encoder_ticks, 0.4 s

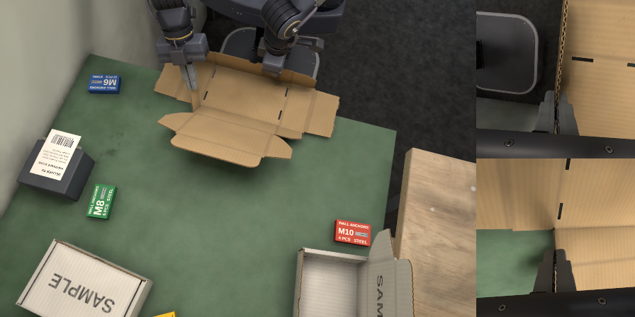R joints -14 29 -3 103 -15 29 10, 530 -100 885, 36 25 -90, -20 96 19, 2. L joints -11 34 13 103 -27 61 -49, 410 86 855, -12 1 -99, 99 0 -12, 3. Torso joints 428. Base. Camera 961 142 1629, -34 -9 -93, -28 96 1
1892,2380,2018,3221,1880,2373,2167,2,1922,2440,2197,3222,1742,2740,1488,3,428,0,0,2048

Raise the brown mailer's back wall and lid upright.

1773,2363,1858,3392,1807,2037,2197,0,1924,2457,2192,3192,1739,2748,1483,0,428,0,0,2048
